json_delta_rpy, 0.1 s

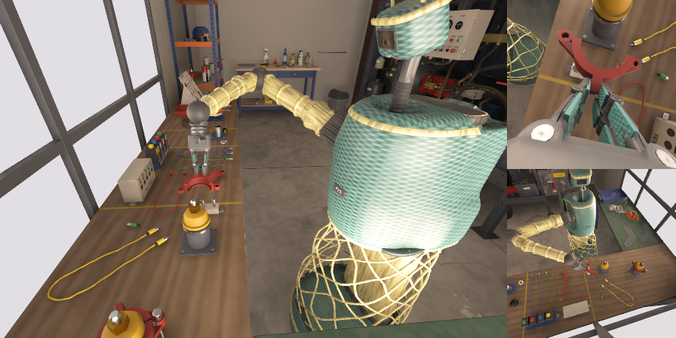R 643 -288 157, 10 35 -93, 97 -25 1, 16. Base. Camera 699 552 651, -27 -82 -51, -95 31 1

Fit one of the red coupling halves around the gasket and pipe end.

{"arm": {"position": {"x": 3.6, "y": 22.5, "z": -3.3}, "rotation": {"roll": -0.4, "pitch": 0.1, "yaw": 0.2}, "grip": 0.06}}
